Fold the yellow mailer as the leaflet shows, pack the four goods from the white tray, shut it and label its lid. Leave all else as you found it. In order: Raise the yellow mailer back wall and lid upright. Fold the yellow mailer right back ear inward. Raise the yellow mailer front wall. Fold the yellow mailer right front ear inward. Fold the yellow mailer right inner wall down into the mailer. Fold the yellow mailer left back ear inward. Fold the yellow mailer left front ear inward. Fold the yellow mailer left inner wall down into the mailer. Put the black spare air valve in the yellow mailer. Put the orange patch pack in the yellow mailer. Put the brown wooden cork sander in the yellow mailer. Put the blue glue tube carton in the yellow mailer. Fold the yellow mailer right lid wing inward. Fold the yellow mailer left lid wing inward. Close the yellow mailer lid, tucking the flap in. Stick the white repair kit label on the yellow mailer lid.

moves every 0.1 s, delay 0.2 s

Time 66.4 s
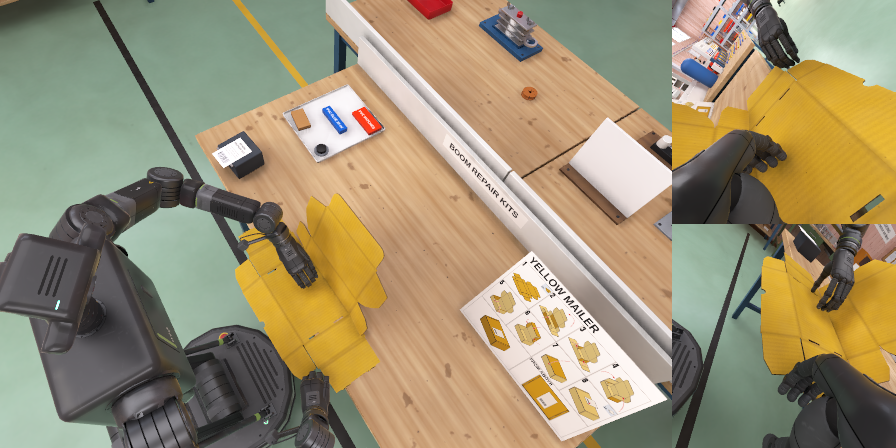C562 R491816281506600506486495599046t515516624i521577625m504577625r488578622l472580609e468736190 L477809370517598503448507585078t516500624i521406626m504407625r487406622l472405607e385752411

hold
hold
Re497504501
Re488512501
Re479520502
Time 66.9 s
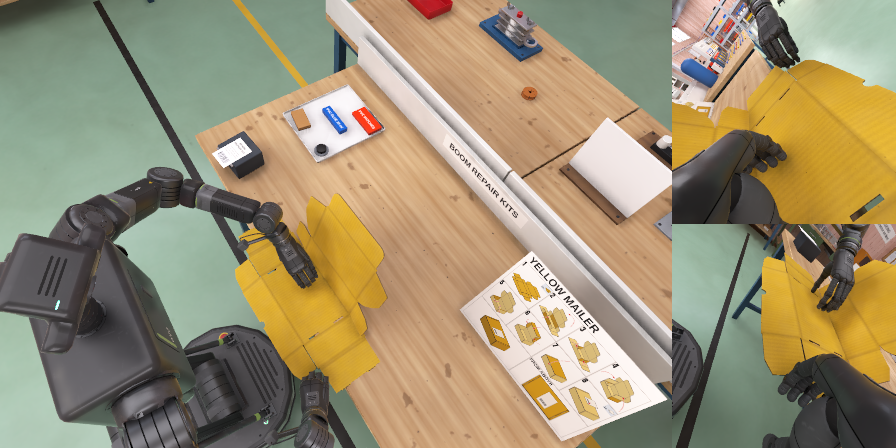C562 R490816281506600506486495599046t515516624i521577625m504577625r488578622l472580609e468736190 L477809370517598503448507585078t515500624i521406626m504407625r487406622l472405607e385752411

Re473525504
Re471527506
Re470528509 Lt501495501
Re469529513
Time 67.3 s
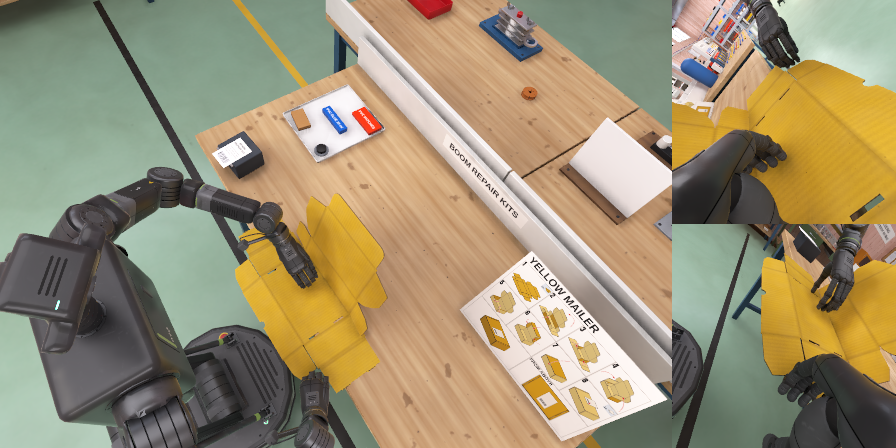C562 R490816281506600507486494599046t515516624i521577625m504577625r488578622l472580609e458745191 L477809370517598503448507585078t515500624i521406626m504407625r487406622l472405607e385752411

Re469530516
Re469530520
Re476524518
hold
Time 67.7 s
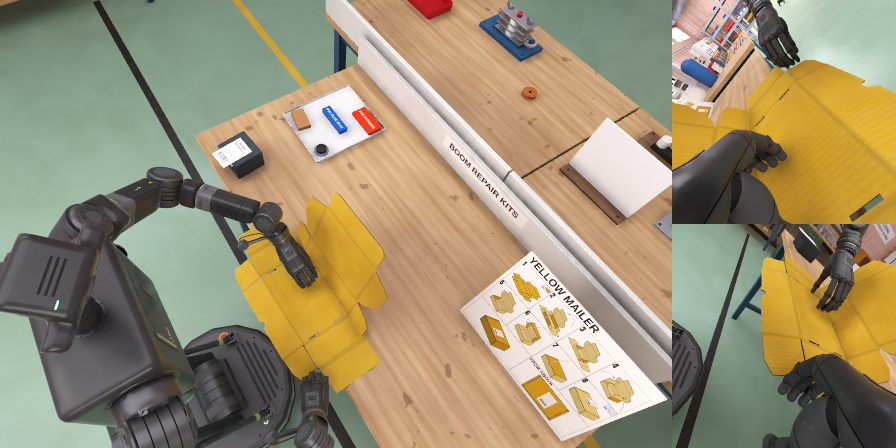C562 R490816281506600507486494599046t515516624i521577625m504577625r488578622l472580609e445757197 L477809370517598503448507585078t515500625i521406626m504407625r487406622l472405607e385752411

hold
hold
R504480499500502500500t500497500i500503500m500503500r500503500l500503500 L500494501500498501500t502496500
R507460497500505501500e504490491 L499485501502496502500
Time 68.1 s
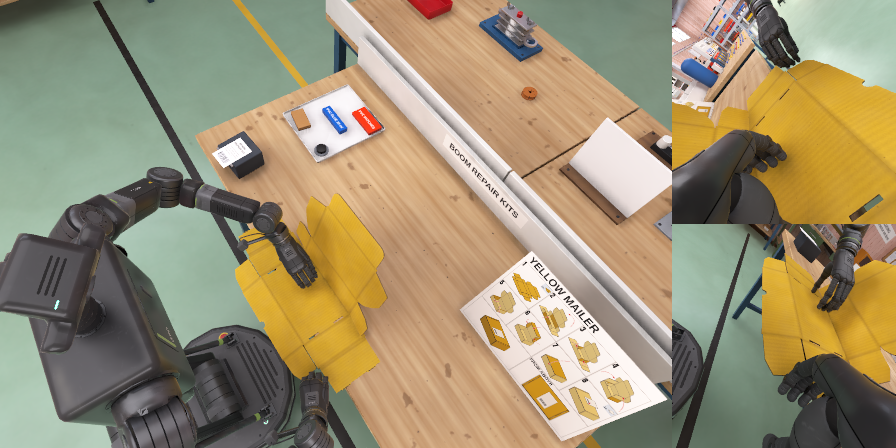C562 R490816281506600507486494599046t515516624i521577625m504577625r488578622l472580609e442760199 L477809370517598503448507585078t515499625i521406626m504407625r487406622l472405607e385752411

R512451499500510504500m500503500 L498479504502493502500t501500500
R517457503500514508500 L495481507500491503500t499503500
R523468507500516513500 L492486511497487504500t499504500
R527479510500516517500 L490490514495485505500
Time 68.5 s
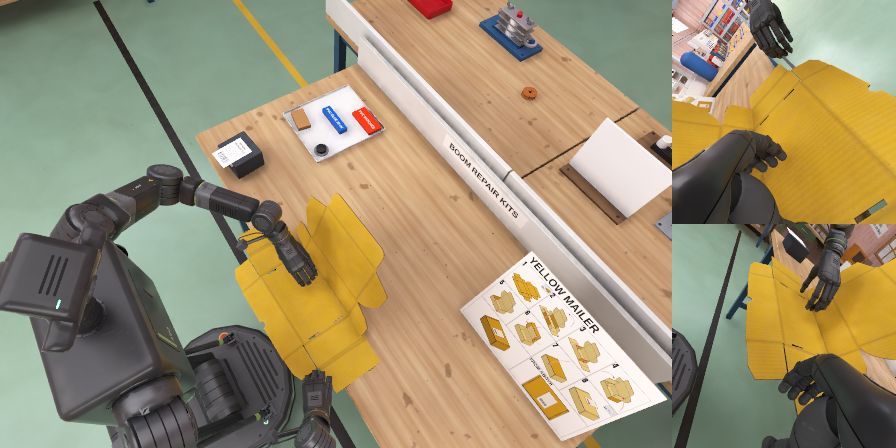C562 R493802281504600506495494600051t515514624i521580625m504580625r487580622l472583609e446757197 L476804371514599506443503582075t516496625i521406626m504407625r487406622l472405607e384750413

R528486511500516520500 L488493516494483505500
R528488512501516520500 L488493517494483504500
R528488511501516520500 L488494517494483504500
R527489511501516520500 L488494516494483504500
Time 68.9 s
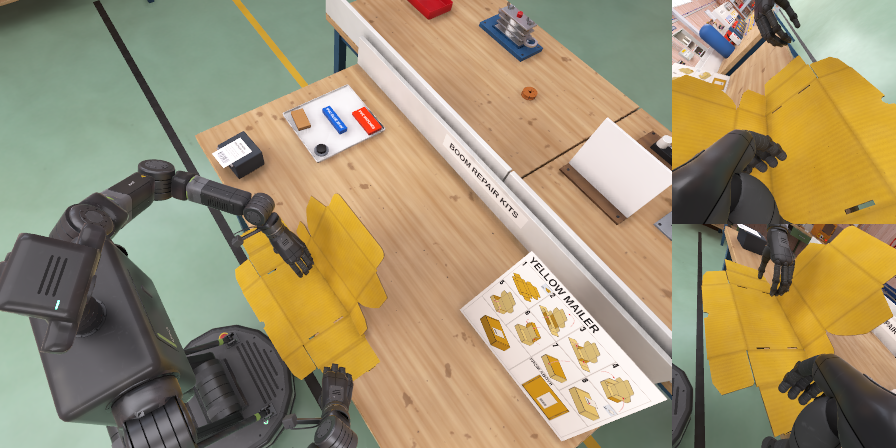C562 R503793284481598507519496598051t515514624i521580625m504580625r487580622l472583609e458759204 L471800376507600501426504567078t516499625i521406626m504407625r487406622l472405607e377748415

R527489510500516520500 L487495516494483504500
R527489511501517520500 L486495518494483504500
R527488511501517520500 L486497519495483504500
R527489512501516520500e521503523 L487498520495482503500
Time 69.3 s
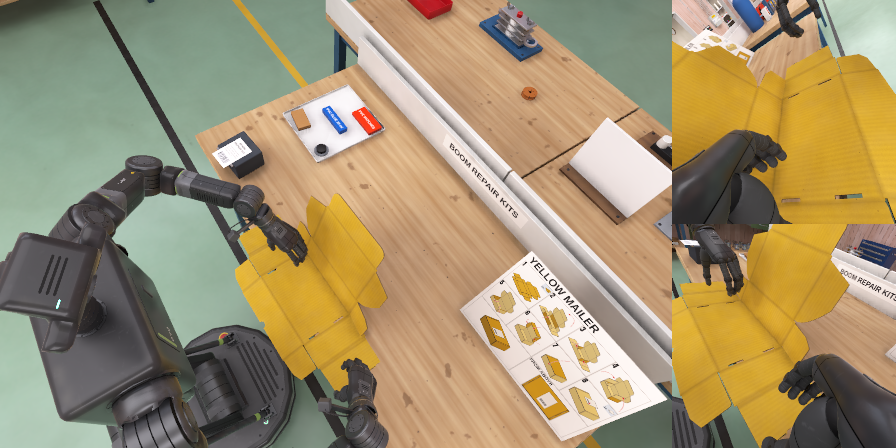C562 R513789289457589514540504591051t515514624i521580625m504580625r487580622l472583609e469759212 L466798382502600494412505548078t516500625i521406626m504407625r487406622l472405607e369745417

R526490513501515519500 L486501520496482503500
R525492516502515520500 L486502521496482502500
R524493519503515520500 L485504522496482502500
R523495523505515520500 L485505522497482501500
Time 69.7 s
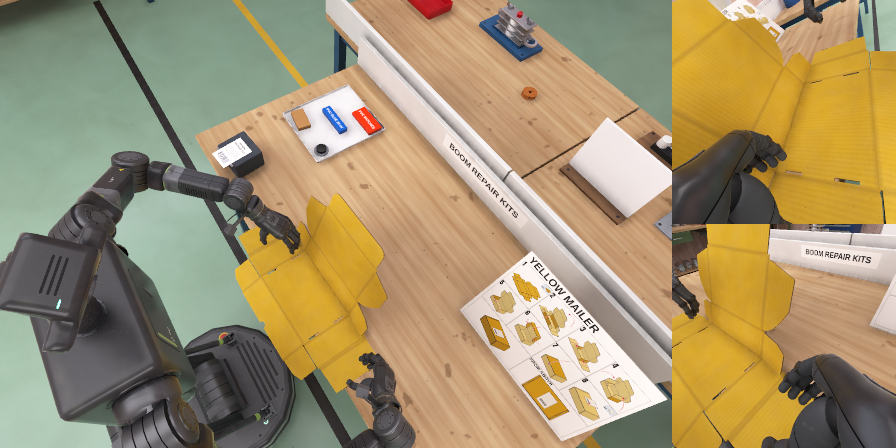C562 R523784295439574527557517581051t515514624i521580625m504580625r487580622l472583609e477760222 L460797390500599488403503525078t516500625i521406626m504407625r487406622l472405607e360743418

R522497527506515519500 L485505523497482501500
R521499531506514520500 L485505523497482501500
R521499533507514520500 L485506523497482501500
R520500535508514519500 L486507521497483501500
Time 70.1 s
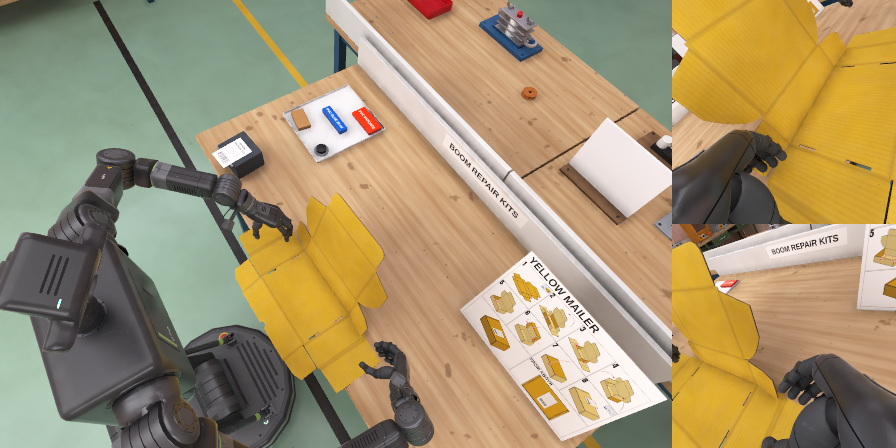C562 R532782305428553545565530569051t515514624i521580625m504580625r487580622l472583609e483761233 L455799398503599483400503500078t516500625i521406626m504407625r487406622l472405607e352740418

R515501534507512517500 L489511518498487501500
R508501534506510514500 L492515513499490501500
R499500533504507509500 L495518506
R490499532502505505500 L497519501500498500500
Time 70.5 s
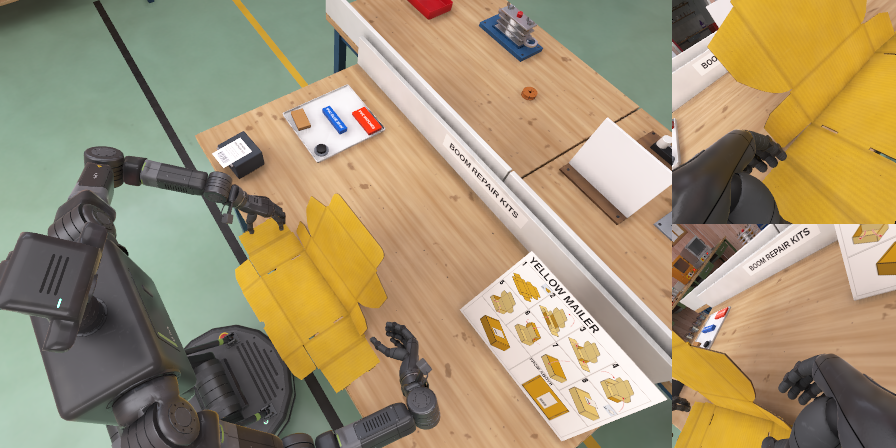C562 R539781320426529561567541561051t515514624i521580625m504580625r487580622l472583609e486761246 L450803406505598480402501479078t516500625i521406626m504407625r487406622l472405607e347739417

R484499531 L498516499
R480499531 L498513497
R479499531 L497513497
R480500529 L496516497
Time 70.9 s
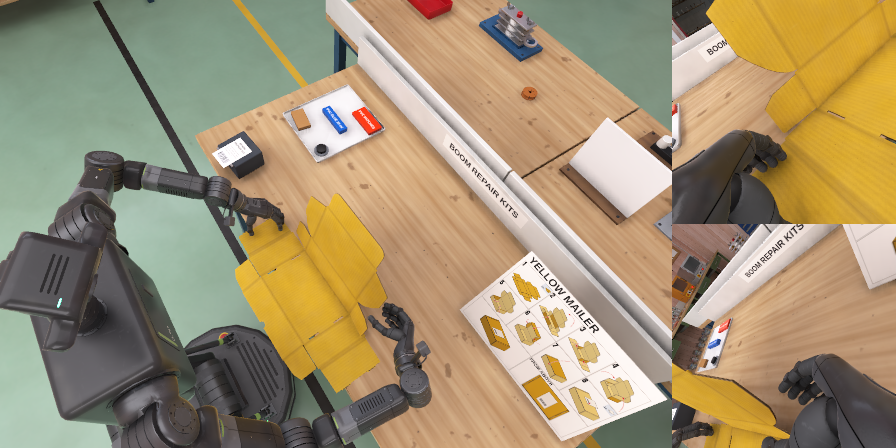C562 R535781333428522566568544558051t515514624i521580625m504580625r487580622l472583609e483764251 L449809407507598480403502475078t516500625i521406626m504408625r487406622l472405607e347741415

R488500520 L496516497t499500500m500498501
Lr500499500
R501500502
hold
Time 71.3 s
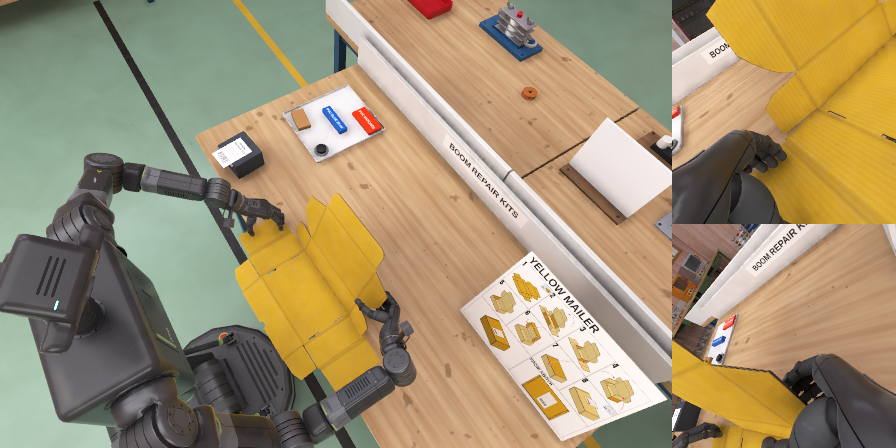C562 R528781342429522566568544558051t515514624i521580625m504580625r487580622l472583609e480767254 L449809407508598482403503475078t516500625i521406626m504408625r488407622l472405607e347742415

Lm499497502
Lm499496502
hold
R502501501 Lt498499500
Lt498499499m499495502r500499499
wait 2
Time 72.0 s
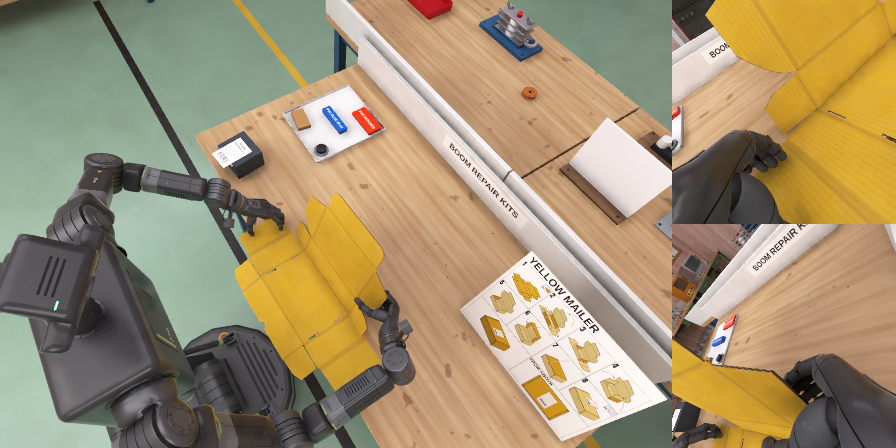C562 R528781342429522566568544558051t515514624i521580625m504580625r487580622l472583609e480767254 L449809407508598482403503475078t515500624i521406626m504408625r488406622l472405607e347742415

Lt498498500m499495502
Lm499495502r500500501
R498499498503497498500
R490496491508493492500 Lt498498501m499494503
R484495485512490488500 Lr500501500
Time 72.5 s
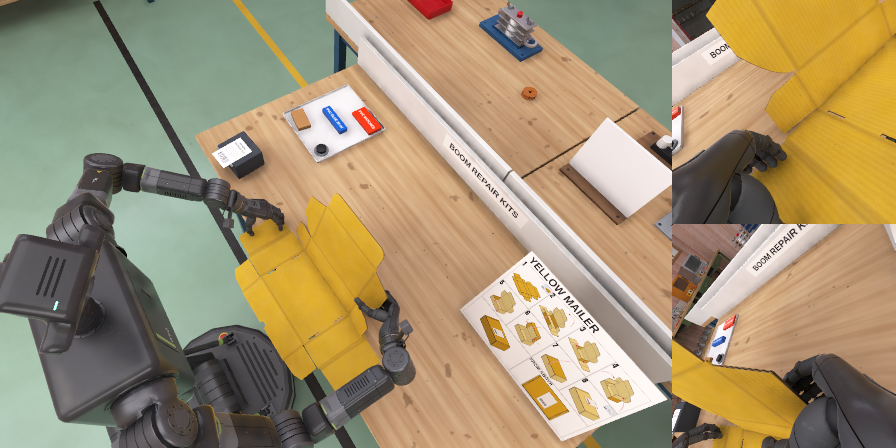C562 R528781342428522566568543560051t515514624i521580625m504580625r487580622l472583609e480767254 L449809407508598482403503475078t515500624i521406626m504407625r488405622l472405607e347742415

R480496483514489486500
R480498483515489486500 Lm500493502
R481501485514489486500
R485503489512487486500
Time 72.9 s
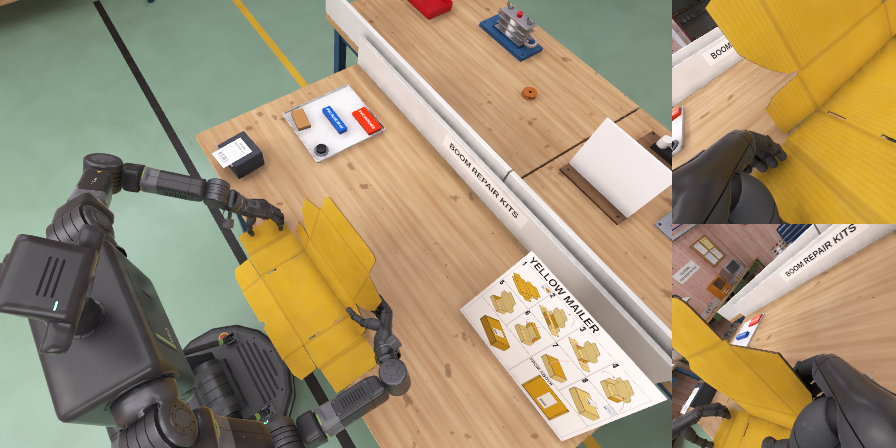C562 R520779334423524559564518575052t515514624i521581625m504580625r487580622l472583609e475770250 L449809407509598482403504475078t515500624i521406626m504408625r488406622l472405607e347742415

R489505493511486485500 Lm500493501
R493507496510485485500
R495509497509485486500i500499501 Lm500492501
R495509497510484486500
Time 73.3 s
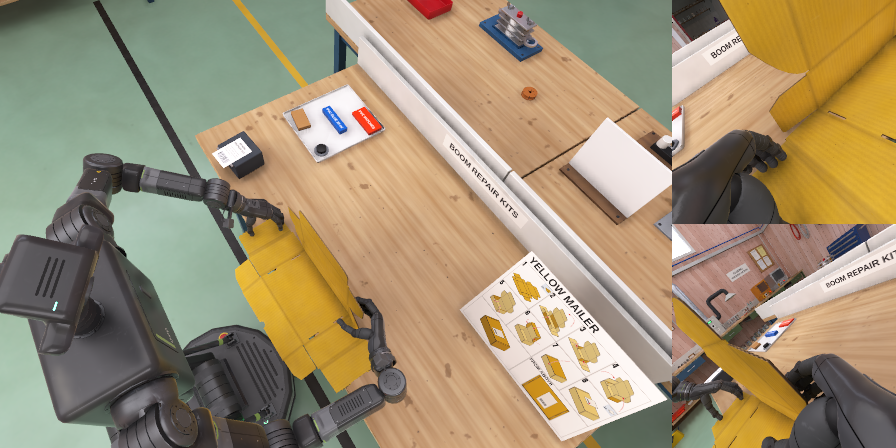C562 R514781330419531549550493586052t515514624i521581625m504580625r487580622l472583609e474770250 L449809407508598482403503475078t515500624i521406626m504407625r488406622l472405607e347742415

R495509497511485486500
R495510497511485486500i500499500 Lm499492502
R495512497509485486500
R495513498507485485500 Lm499491502
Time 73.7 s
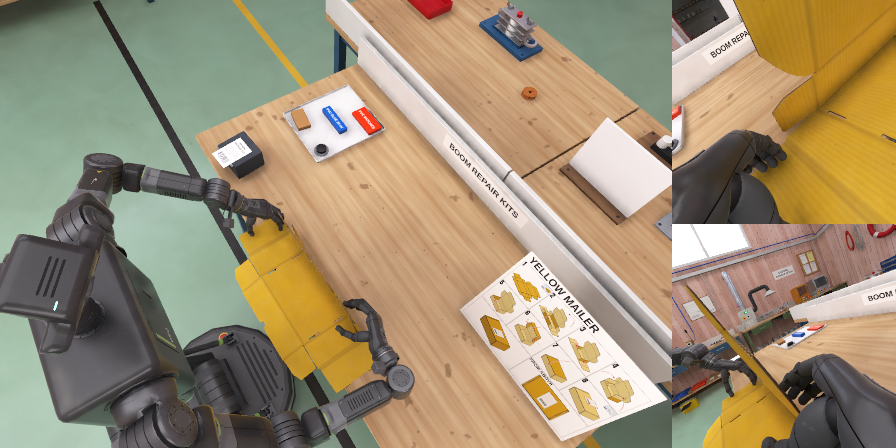C562 R512785328416540537528472592052t515514624i521581626m504580625r487580622l472583609e479767255 L449809407508598482403503475078t515500624i521406626m504407625r488406622l472405607e347742415

R495515499504485484500i500499499
R495516500502485483500
R496517501501485482500
R497517502499487483500i500498500
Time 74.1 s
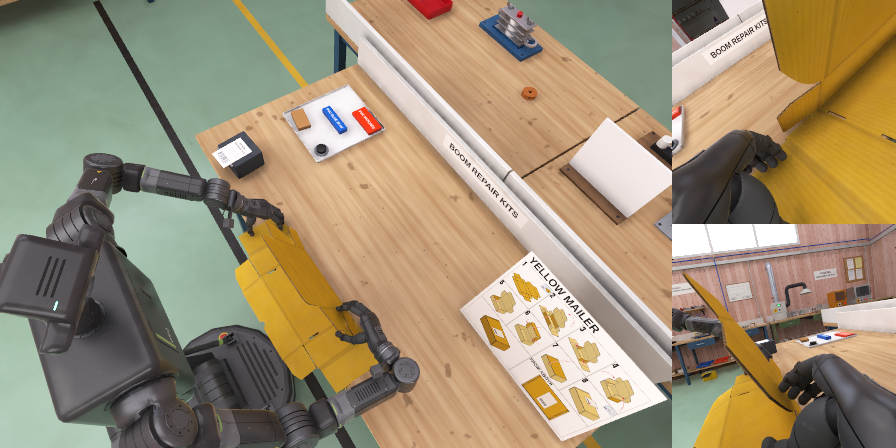C562 R510791326420556524501462592052t515514624i521581625m504580625r487580622l472583609e484763259 L449809407508598482403503475078t515500625i521406626m504407625r488406622l472405607e347742415

R497514503495490484500
R497512504490493485500 Lm499490502
R497509504485496485500
R497509504485498487500 Lm500490501
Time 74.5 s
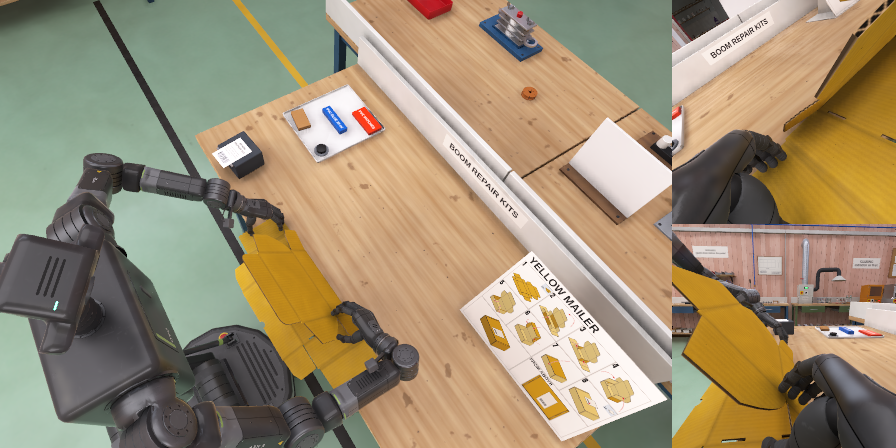C562 R508798326432573509479469593052t515514624i521580625m504580625r487580622l472583609e486762260 L449809407508598482403504475078t515500625i521406626m504407625r488406622l472405607e347742415

R498509503488499490500i499499500
R499512502492499494500i499499500 Lm500489501
R499515501495500498500
R498516500
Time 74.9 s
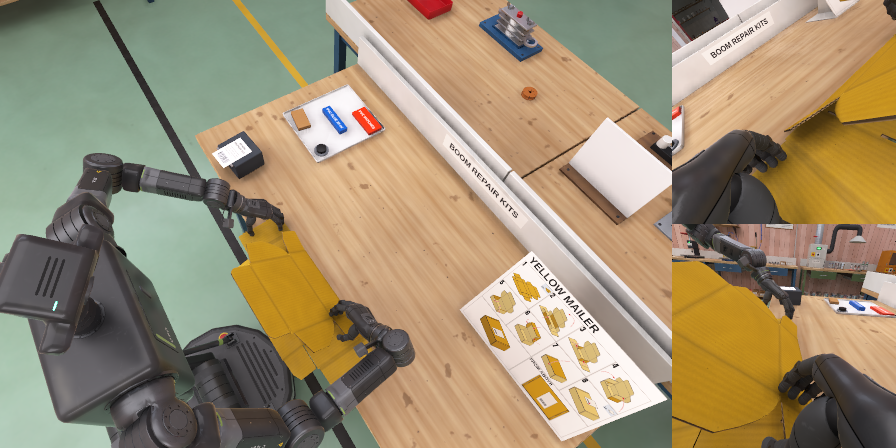C562 R508800327444583496474487596052t515514624i522581625m504580625r487580622l472583609e486762259 L449809407508598482403503475077t515499625i521406626m504407625r488406622l472405607e347742415

Ri499497501
hold
Lt498500500m499489501
hold
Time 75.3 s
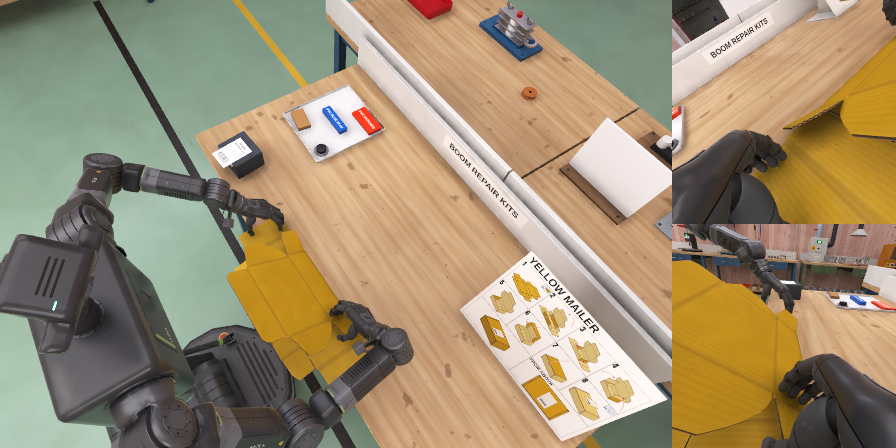C562 R508802327444583496474488596052t515514624i521581626m505581625r487580622l472583609e486762260 L449809407508598482403503475077t515499625i521406626m504407625r488406622l472405607e347742415

Ri499497500
Rm499499501 Lm498489501
Lt498500499
Ri499496500
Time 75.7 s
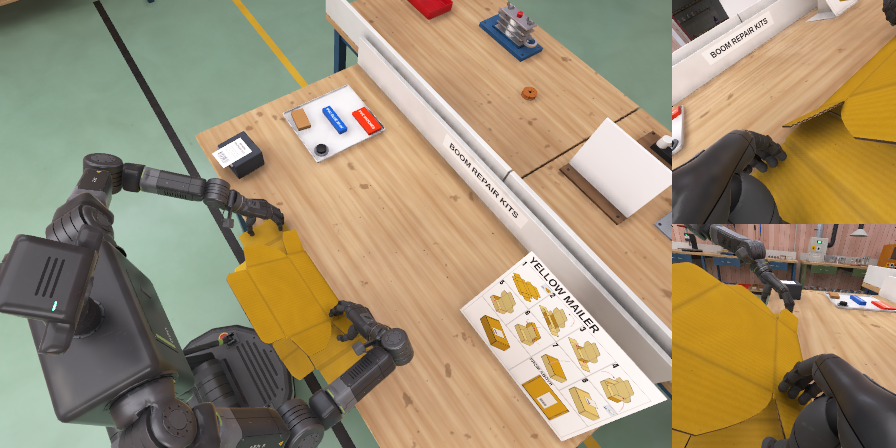C562 R508802327444583496474488596052t515514624i521581626m504581625r487580622l472583609e485762260 L449809407508598482403503475077t515499625i521406626m504407625r488406622l472405607e347742415

hold
R499507499 Lt499500500
Ri499497499
hold
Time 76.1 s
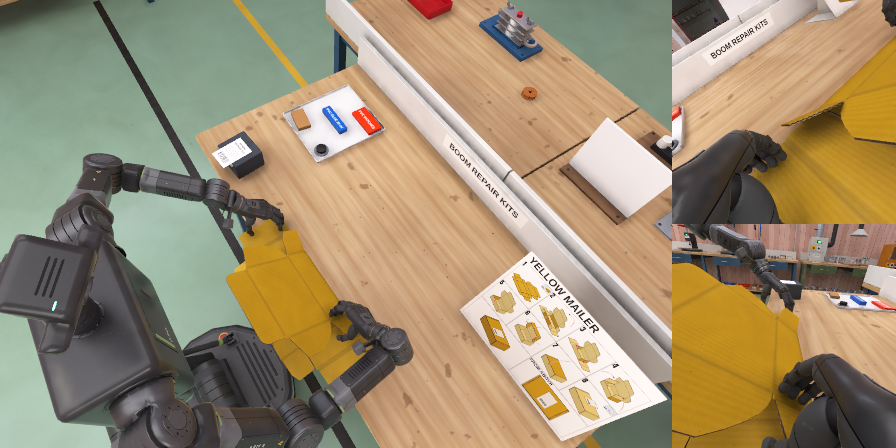C562 R508803327444583496474488596052t515514624i521580626m504580625r487580622l472583609e485762260 L449809407509598482403504475078t514499624i521406626m504407625r488406622l472405607e347742415

hold
Lt499500501
Rm498500501
Lt499501501
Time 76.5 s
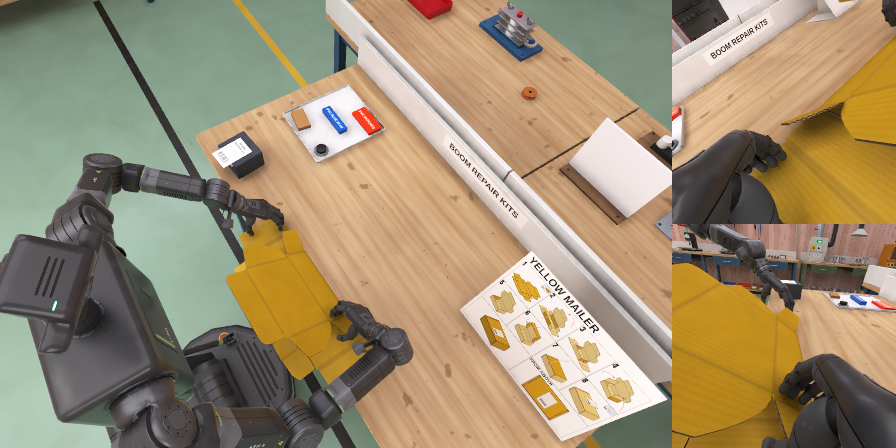C562 R508803327444583495474488596051t515514624i520579625m504580625r487580622l472583609e485762260 L449809407509598482403504475078t514499624i521406626m504407625r488406622l472405607e347742415

Ri501499500
Rm499499501
Ri501500500 Lm499488501
Rm500498501 Lt500501500
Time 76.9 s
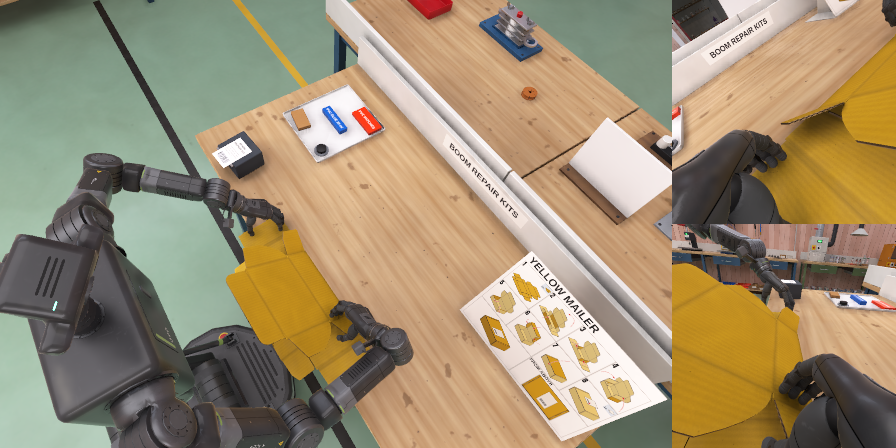C562 R508803327444583495474488596052t515514624i521579625m503581625r487580622l472583609e485762260 L449809407508598482403503475077t514499625i521406626m504407625r488406622l472405607e347742415

hold
Ri500500501
hold
Ri500501501 Lt500502499
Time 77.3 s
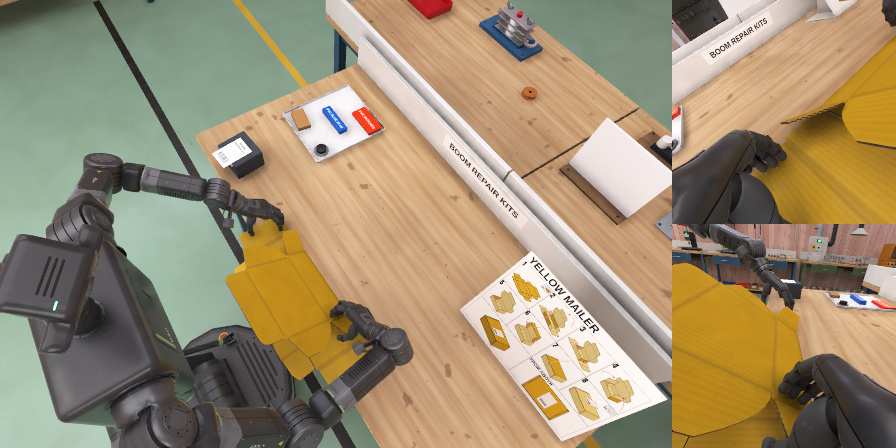C562 R508803327444583495474488596052t515514624i521579625m504581625r487580622l472583609e485762260 L449809407508598482403503475077t515499625i521406626m504407625r488406622l472405607e347742415

Ri500501500m500497500
hold
hold
Ri500502500 Lm499487501
